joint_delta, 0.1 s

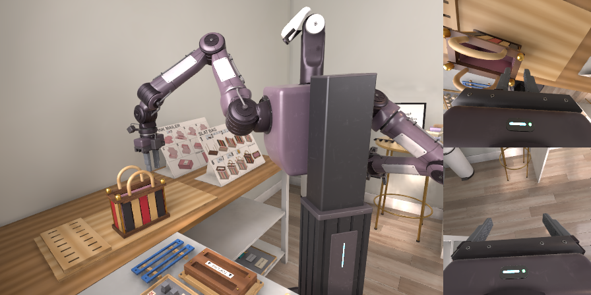R joints -49 31 12 126 25 -60 51, 322 -478 -6, 40 -55 -73, -81 -59 0, 110. L joints 140 6 102 119 47 34 4, 243 545 208, 0 0 -100, 74 -67 0, 29. Torso joints 662. Base. Camera -743 419 542, 95 -14 -27, -16 -98 -6

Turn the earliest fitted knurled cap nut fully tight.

R500501499499501501500500 L523509521494463509638501 T501
